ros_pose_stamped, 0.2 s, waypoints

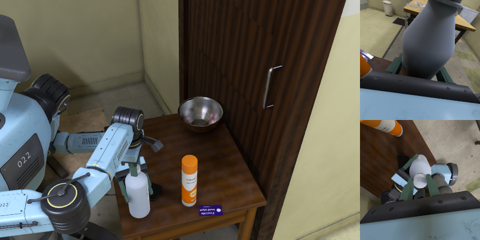R 308 213 921, 0 2 -100, 24 -97 -2, 32. L 313 203 794, 66 -67 -35, -71 -70 0, 72. Camera 727 -443 1818, -28 69 -67, 93 37 -1
right_pose: {position: {x: 0.3083, y: 0.2126, z: 0.9210}, orientation: {x: -0.993, y: -0.121, z: 0.000, w: 0.008}}
right_gripper: {position: 0.0319}
left_pose: {position: {x: 0.3130, y: 0.2035, z: 0.7941}, orientation: {x: 0.758, y: -0.314, z: 0.527, w: 0.222}}
left_gripper: {position: 0.0724}

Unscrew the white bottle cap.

right_pose: {position: {x: 0.3086, y: 0.2119, z: 0.9220}, orientation: {x: -0.935, y: -0.353, z: -0.001, w: -0.001}}
right_gripper: {position: 0.0003}
left_pose: {position: {x: 0.3128, y: 0.2045, z: 0.7942}, orientation: {x: 0.757, y: -0.315, z: 0.528, w: 0.219}}
left_gripper: {position: 0.0657}
